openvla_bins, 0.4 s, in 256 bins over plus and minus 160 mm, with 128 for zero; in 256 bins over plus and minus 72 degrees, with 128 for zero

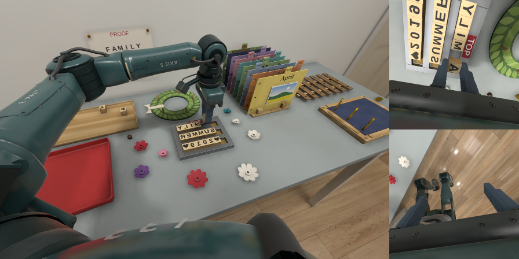R 355 6 138, 0 70 71, 93 26 -25, 110. L 40 -46 572, 0 70 72, -28 -69 67, 23. Base. Head 21 46. Camera 1237, 0 -70 -71

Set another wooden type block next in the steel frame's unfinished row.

128 128 128 128 128 128 255 128 130 130 128 128 128 39 128 128 128 128 128
